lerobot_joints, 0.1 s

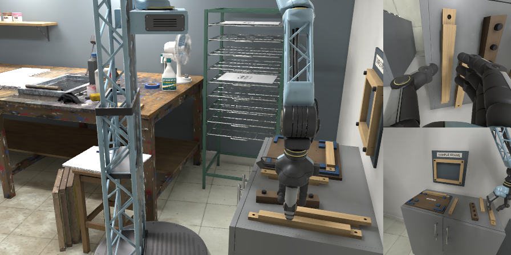R joints 36 85 -33 79 -111 -47 8, 456 -555 72, 7 18 -98, 35 92 19, 40, tips 0 -33 176, 30 31 178, 0 30 178, -30 30 178. Torso joints 863. Camera 125 -1502 641, 4 94 -33, 100 -5 0
{"j1.pos": 36.4, "j2.pos": 85.5, "j3.pos": -32.6, "j4.pos": 78.8, "j5.pos": -111.2, "j6.pos": -46.7, "j7.pos": 8.5, "grip.pos": 26, "thumb_x.pos": 0.0, "thumb_y.pos": -32.7, "thumb_z.pos": 176.1, "index_x.pos": 30.3, "index_y.pos": 30.6, "index_z.pos": 178.4, "middle_x.pos": 0.0, "middle_y.pos": 30.4, "middle_z.pos": 178.4, "ring_x.pos": -30.3, "ring_y.pos": 30.2, "ring_z.pos": 177.9, "t1.pos": 862.8}

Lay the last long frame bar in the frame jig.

{"j1.pos": 35.3, "j2.pos": 87.4, "j3.pos": -32.0, "j4.pos": 78.6, "j5.pos": -109.2, "j6.pos": -43.2, "j7.pos": 8.2, "grip.pos": 27, "thumb_x.pos": 0.0, "thumb_y.pos": -33.6, "thumb_z.pos": 176.0, "index_x.pos": 30.3, "index_y.pos": 31.2, "index_z.pos": 178.4, "middle_x.pos": 0.0, "middle_y.pos": 30.4, "middle_z.pos": 178.4, "ring_x.pos": -30.3, "ring_y.pos": 30.8, "ring_z.pos": 177.8, "t1.pos": 862.9}
